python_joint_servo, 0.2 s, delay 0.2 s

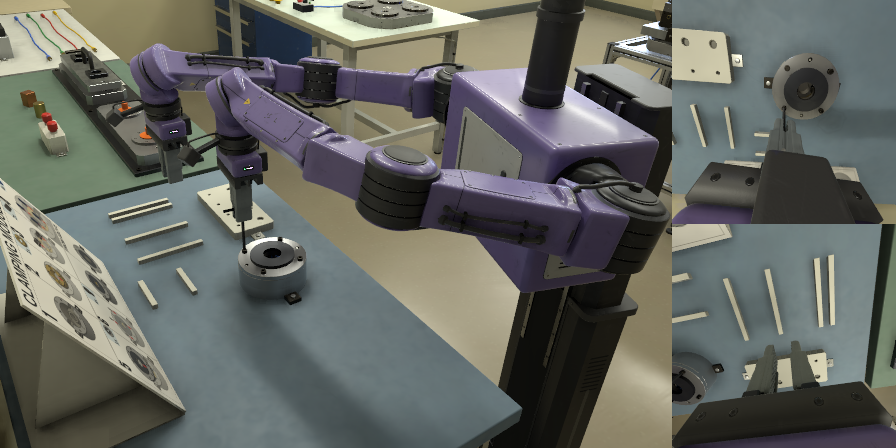R joints 86 39 109 61 -54 -129 -132, 629 -324 124, -1 -1 -100, 32 -95 0, 22. L joints 100 -10 89 55 -43 -114 -65, 514 -123 136, 1 0 -100, -22 98 0, 4. Torso joints 707. Base. Camera 593 786 680, -22 -82 -53, -97 25 2
right.servo_j([1.502, 0.682, 1.896, 1.060, -0.950, -2.255, -2.309])
right.gripper.move(0.022)
left.servo_j([1.744, -0.178, 1.551, 0.952, -0.749, -1.996, -1.131])
left.gripper.move(0.004)
torso.move(0.707)
base.move(0.000, 0.000, 0.000)

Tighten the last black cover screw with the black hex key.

right.servo_j([1.502, 0.682, 1.896, 1.059, -0.949, -2.256, -2.309])
left.servo_j([1.699, -0.175, 1.618, 0.957, -0.794, -2.046, -1.454])
left.gripper.move(0.000)
